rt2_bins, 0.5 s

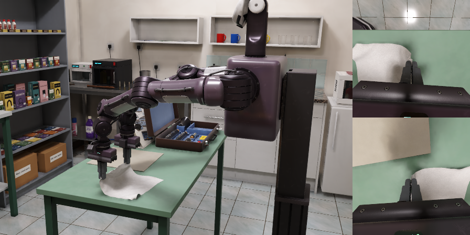R 627 -103 66, 2 0 -100, -100 3 -2, 2. L 633 95 67, 3 1 -100, 100 -3 3, 2. Base. Camera -143 1285 650, 35 -91 -23, -93 -36 2

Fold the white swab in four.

0 82 130 143 126 86 128 255 85 129 143 126 84 127 255 128 128 128
